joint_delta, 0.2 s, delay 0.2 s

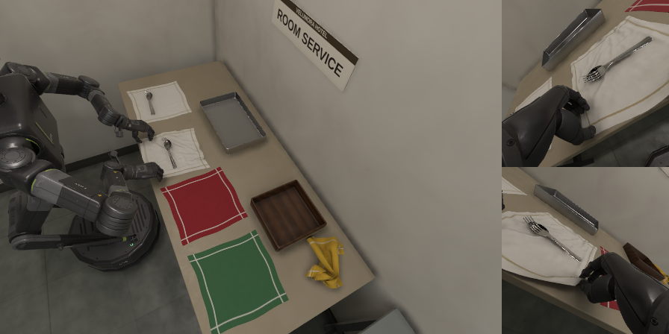R joints 77 50 -124 134 -5 -77 116, 369 -159 826, 25 8 -96, 97 -1 25, 0, tips 17 49 120, 23 59 126, 3 53 124, -13 51 122, -28 53 109. L joints 40 34 -72 125 11 -92 75, 374 82 817, 0 0 -100, -100 1 0, 33, tips 15 -23 124, 21 -70 125, 4 -71 125, -12 -72 122, -28 -74 109. Torso joints 307. Base. Camera 403 -901 1875, 31 47 -82, 89 -45 8

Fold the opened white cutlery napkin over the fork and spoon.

Rt501518490i497482493m501495497r500500500 L494501497494493509501499t500500500i500499500m500500500r500500500l500499500 B500500500
